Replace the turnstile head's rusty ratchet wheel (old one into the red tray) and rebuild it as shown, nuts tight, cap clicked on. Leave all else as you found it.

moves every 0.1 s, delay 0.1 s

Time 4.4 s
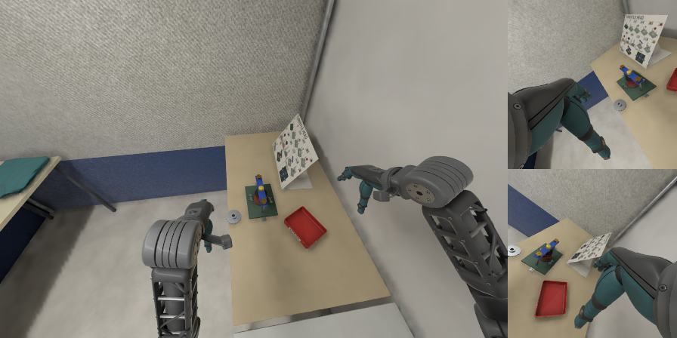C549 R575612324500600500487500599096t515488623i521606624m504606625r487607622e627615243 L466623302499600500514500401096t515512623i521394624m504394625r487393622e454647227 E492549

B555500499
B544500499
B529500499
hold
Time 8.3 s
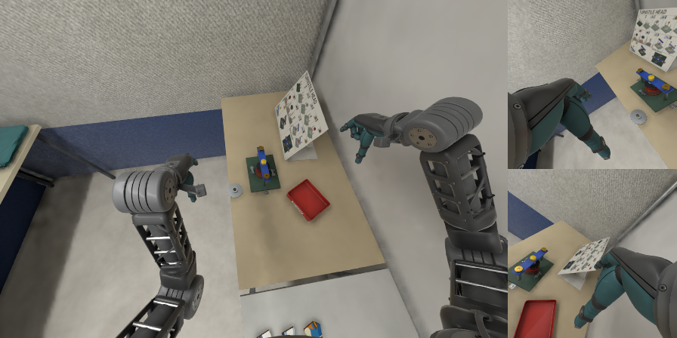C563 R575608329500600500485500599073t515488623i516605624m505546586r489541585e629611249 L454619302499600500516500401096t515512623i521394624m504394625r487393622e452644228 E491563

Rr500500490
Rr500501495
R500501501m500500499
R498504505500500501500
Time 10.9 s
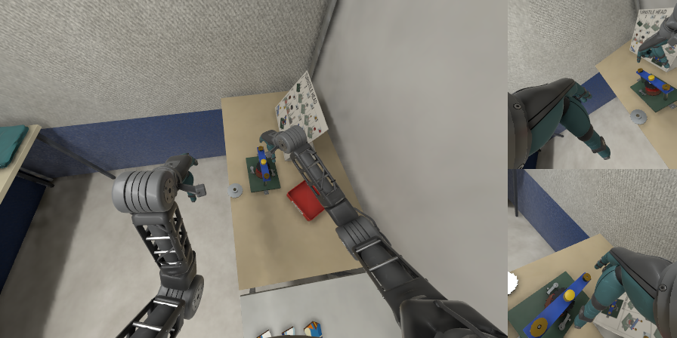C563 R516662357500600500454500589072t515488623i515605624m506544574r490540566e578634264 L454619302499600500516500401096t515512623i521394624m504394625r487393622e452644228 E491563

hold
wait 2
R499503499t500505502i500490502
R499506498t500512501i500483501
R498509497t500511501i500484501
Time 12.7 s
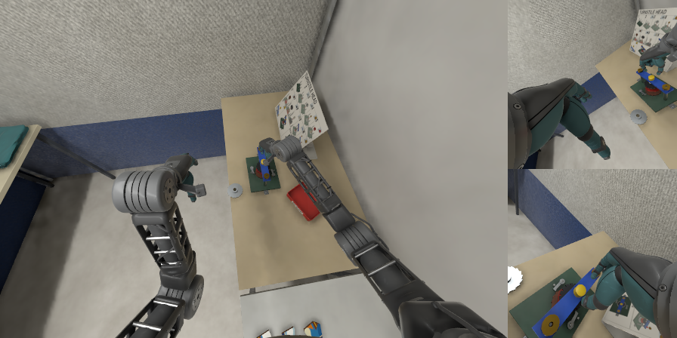C563 R515672354500600500454500589027t515518625i515576626m506543574r490540566e577637260 L454619302499600500516500401096t515512623i521394624m504394625r487393622e452644228 E491563

R500509500
hold
hold
hold
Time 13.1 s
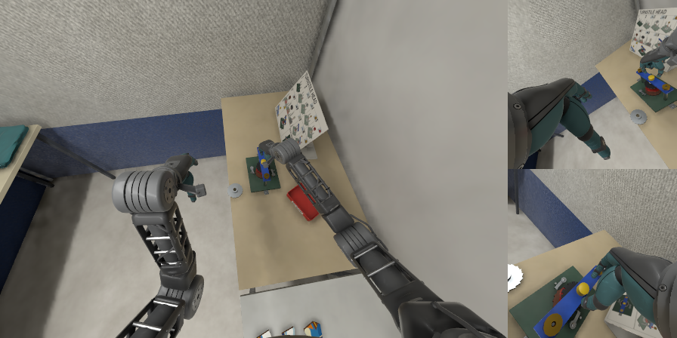C563 R514675354500600500454500589029t515517625i515577626m506543574r490540566e577637260 L454619302499600500516500401096t515512623i521394624m504394625r487393622e452644228 E491563

hold
R500500500
R499501500
R498502499
R496503499
R496504499
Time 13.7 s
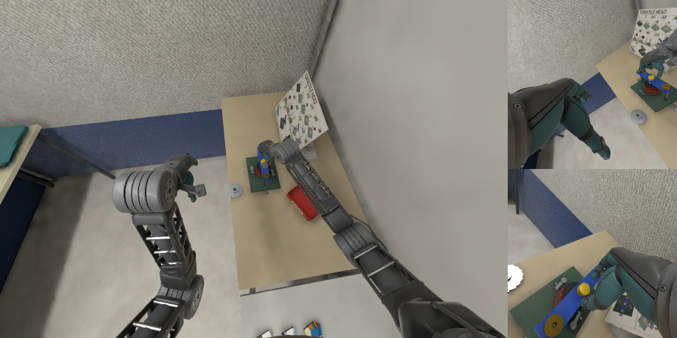C563 R514676354500600500454500589029t515517625i515577626m506543574r490540566e577637259 L454619302499600500516500401096t515512623i521394624m504394625r487393622e452644228 E491563

R498505500
R500505500
R500506500
R500506500
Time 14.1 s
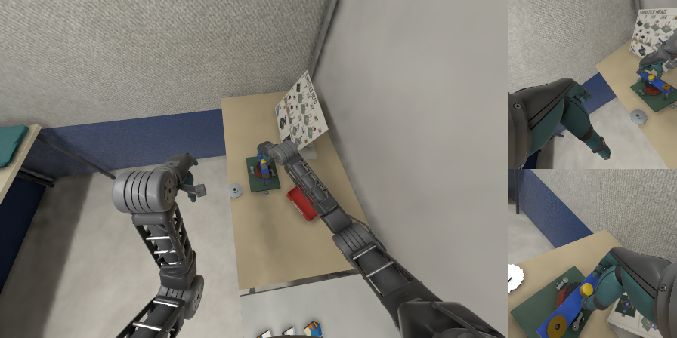C563 R513677354500600500454500589029t515517625i515577626m506543574r490540566e576638259 L454619302499600500516500401096t515512623i521394624m504394625r487393622e452644228 E491563

R500506500
R500505500
R500506500
R500506500
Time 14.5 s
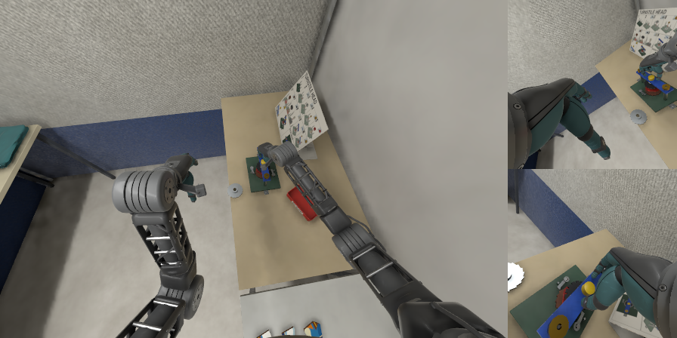C563 R513680354500600500454500589029t515517625i515577626m506543574r490540566e576638259 L454619302499600500516500401096t515512623i521394624m504394625r487393622e452644228 E491563

R500506499
R500505500
R500506500
R500500499
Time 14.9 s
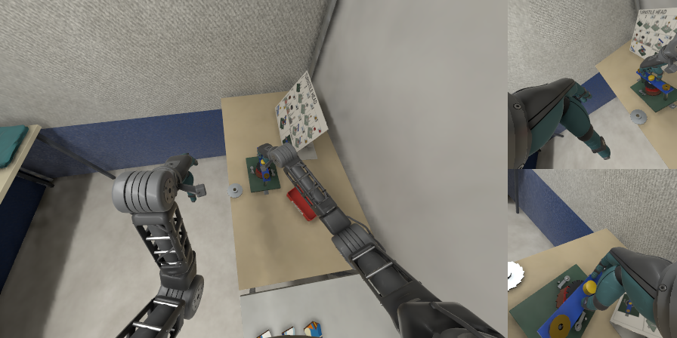C563 R513681354500600500454500589030t515516625i515577626m506543574r490540566e576638259 L454619302499600500516500401096t515512623i521394624m504394625r487393622e452644228 E491563

Rt500501499i500500499
hold
hold
hold
hold
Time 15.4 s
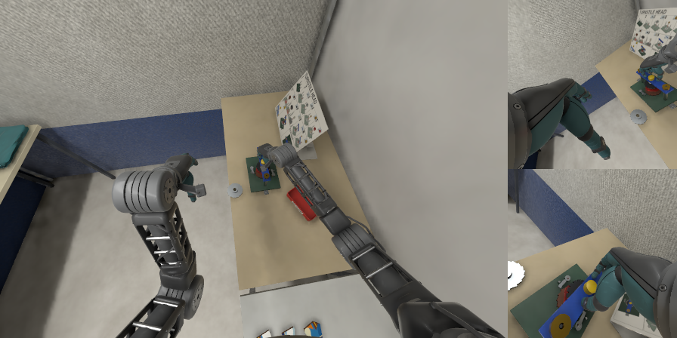C563 R513681354500600500454500589029t515516624i515577625m506543574r490540566e576638258 L454619302499600500516500401096t515512623i521394624m504394625r487393622e452644228 E491563

Ri500500501
R500499500
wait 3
Rt500504501i500493500
hold
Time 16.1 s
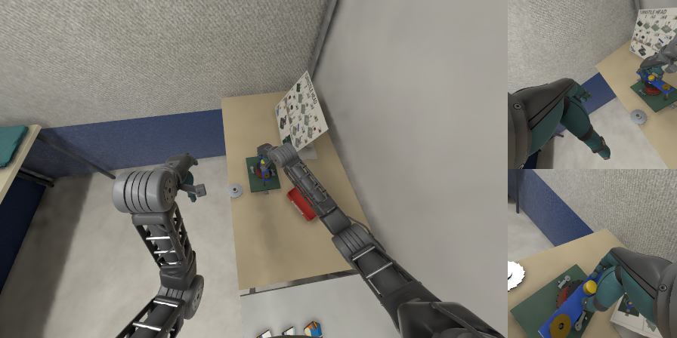C563 R513681354500600500454500589029t515516624i515577626m506543574r490540566e576638258 L454619302499600500516500401096t515512623i521394624m504394625r487393622e452644228 E491563

Rt500504500i500493499
Rt500505500i500493500
Rt500505500i500494500
Ri500495500
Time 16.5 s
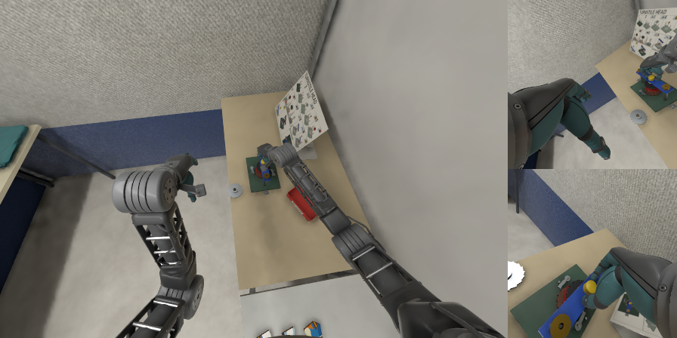C563 R513681354500600500454500589021t515521624i515570625m506543574r490540566e576638258 L454619302499600500516500401096t515512623i521394624m504394625r487393622e452644228 E491563

Rt500504500i501493500
Rt500505500i501494500
Rt500505500i500499500
Rt500502500
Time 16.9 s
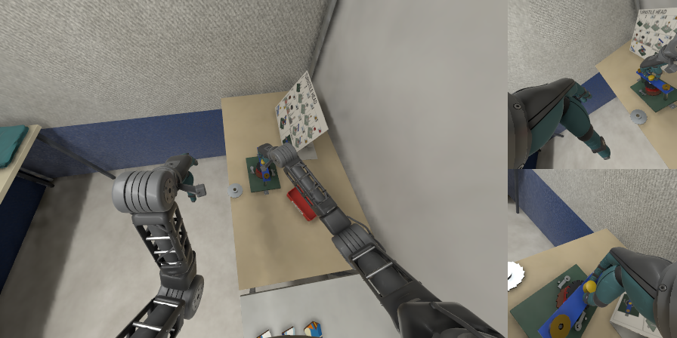C563 R513681354500600500454500589013t515526625i516564626m506543574r490540566e576638258 L454619302499600500516500401096t515512623i521394624m504394625r487393622e452644228 E491563

Rt501519494i503477492m500500499r500500499
Rt504537483i508459479m500500497r500500497
Rt507549472i512450466
Rm500500497r500500497
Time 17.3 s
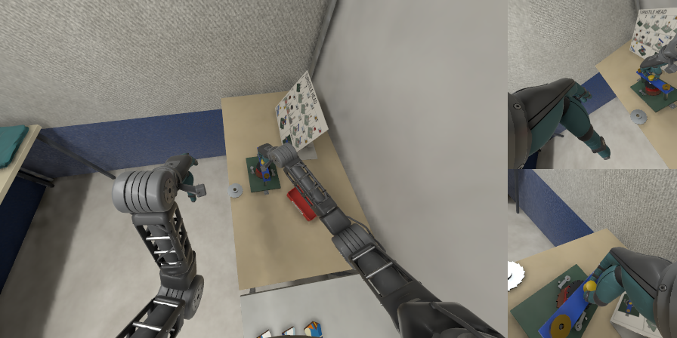C563 R513681354500600500454500589009t515529624i515563626m506544572r490540564e576638258 L454619302499600500516500401096t515512623i521394624m504394625r487393622e452644228 E491563

Ri512451466m500500497r500500497
Ri512450466m500500497
Rt506544474m500500497r500500497
hold
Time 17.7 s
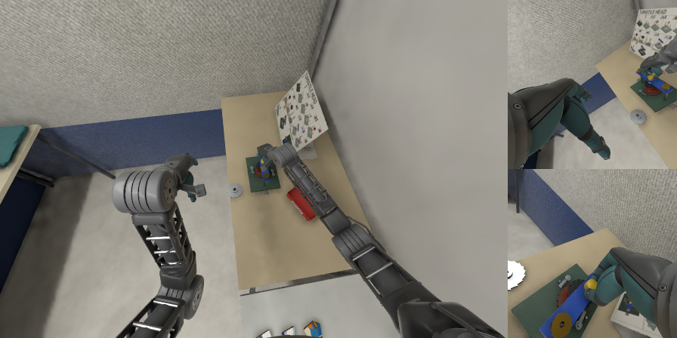C563 R513681354500600500454500589007t516533623i515565625m506544568r490540560e576638258 L454619302499600500516500401096t515512623i521394624m504394625r487393622e452644228 E491563

R500498501t505543475i512448465m500500497r500501497
R500496501
R500494502
R500494502m500500497r500501498
R500494502
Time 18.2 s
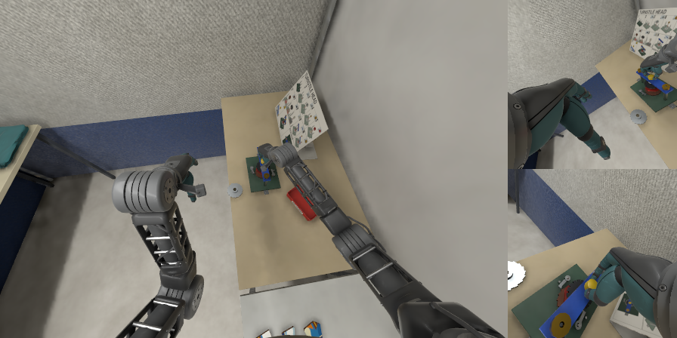C563 R513680354500600500454500589007t515533623i515565625m507544566r490541558e576638258 L454619302499600500516500401096t515512623i521394624m504394625r487393622e452644228 E491563

R500494501
R500496500t506540477i512446464m500501499r500501499
R500496500
R500496500
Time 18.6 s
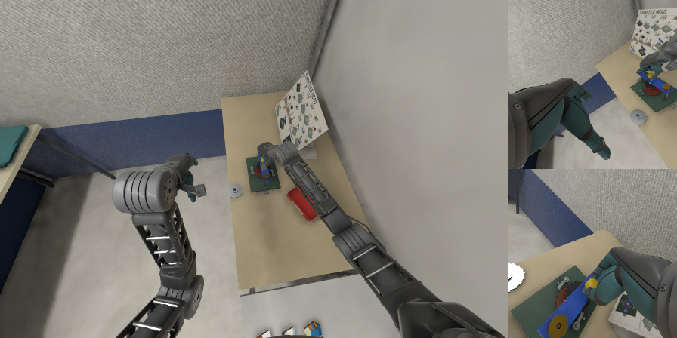C563 R513678354500600500454500589006t515535622i515567625m507544563r490542556e576638259 L454619302499600500516500401096t515512623i521394624m504394625r487393622e452644228 E491563

R500495500
R500494500
R500492500
R500492500
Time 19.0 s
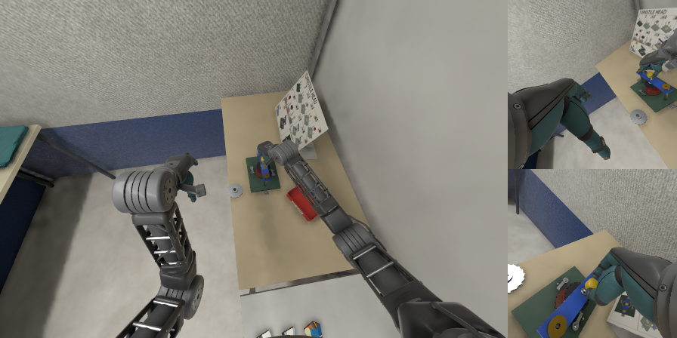C563 R513676354500600500454500589006t515535622i515567625m507545563r490543555e576638259 L454619302499600500516500401096t515512623i521394624m504394625r487393622e452644228 E491563

hold
hold
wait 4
R499500501
hold
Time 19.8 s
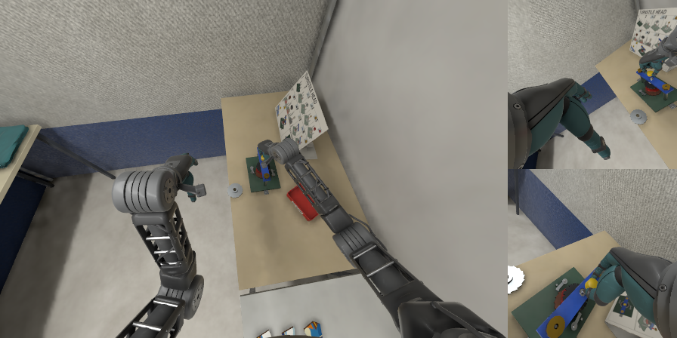C563 R513674354500600500454500589006t515535622i515567625m507545563r490543555e576637259 L454619302499600500516500401096t515512623i521394624m504394625r487393622e452644228 E491563

hold
hold
R500497499t505537480i511448469
R501493499t504530486i509453476
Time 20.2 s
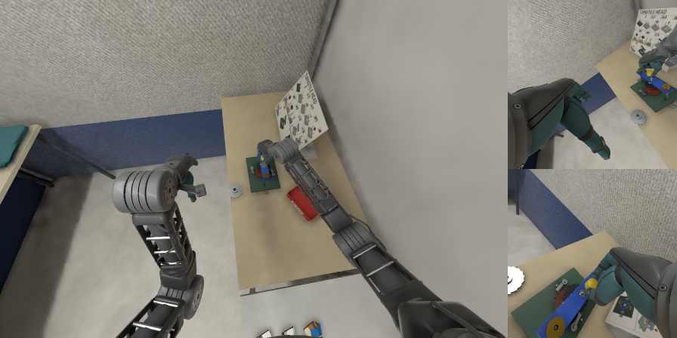C563 R513674354500600500454500589006t515535622i515567625m507545563r490543555e576637260 L454619302499600500516500401096t515512623i521394624m504394625r487393622e452644228 E491563

R503483496500499500500t503523490i507460482
R506476491t502518493i506464486
R513479479500497500500t502517494i505468488
R520489467500495500500i504474490
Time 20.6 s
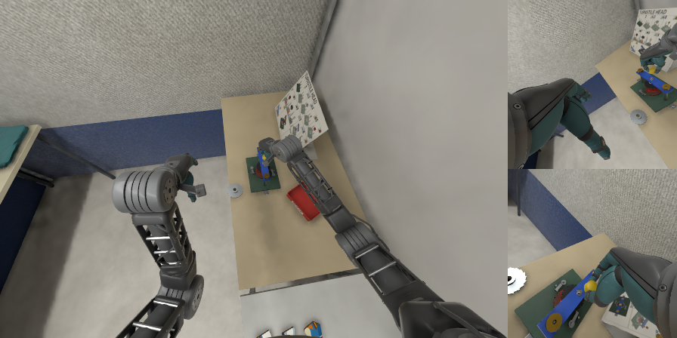C563 R514667352500600500453500588010t513528624i516561625m507545563r490543555e578637260 L454619302499600500516500401096t515512623i521394624m504394625r487393622e452644228 E491563

R527498457500493499500t504523493i503479492
R529502452499492499500t504522494i503481493
R530508451499492500500t504521494i503481493
R531514451499492500500i502481493
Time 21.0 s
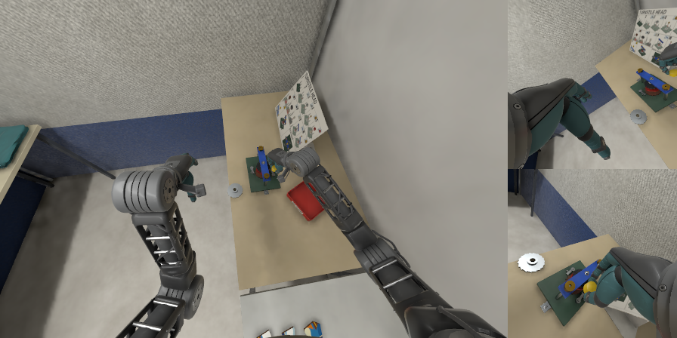C563 R525666335501600500445500583011t514527624i517560626m507545563r490543555e591640249 L454619302499600500516500401096t515512623i521394624m504394625r487393622e452644228 E491563

R530521452500492500500t504519495
R528526454500493500500t503519495i503482493
R526532457499494500500
R525536460499494500500
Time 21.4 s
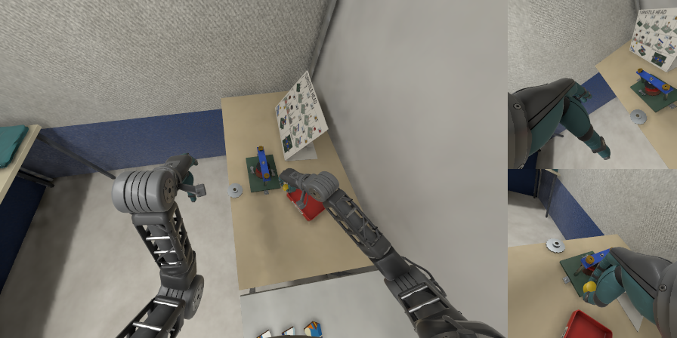C563 R536675316500600501437499577011t515526625i516560625m507545563r490543555e608638231 L454619302499600500516500401096t515512623i521394624m504394625r487393622e452644228 E491563

R522542465499494500500i503483494
R519547469500495500500
R514551476500496500500
R510552483
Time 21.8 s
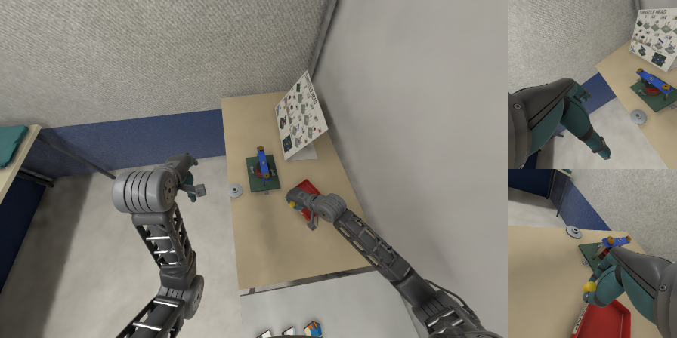C563 R545692302500600500431500572011t516526625i516560626m507545563r490543555e618633217 L454619302499600500516500401096t515512623i521394624m504394625r487393622e452644228 E491563

R506544492
R502533497500499500500
R500517499
R500506500
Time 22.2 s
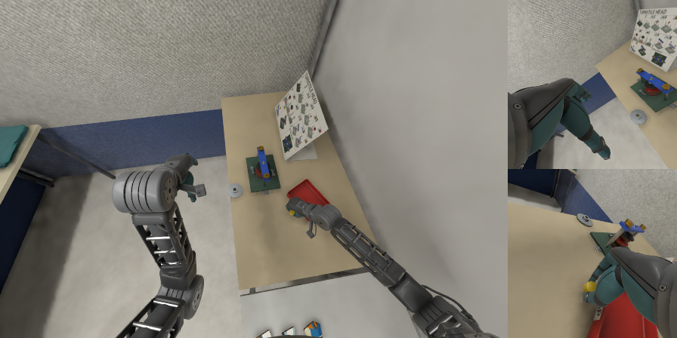C563 R547708299500600500430500571011t516526625i516560626m507545563r490543555e617634214 L454619302499600500516500401096t515512623i521394624m504394625r487393622e452644228 E491563

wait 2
R500500500
R500502500
R500503500
R500504500
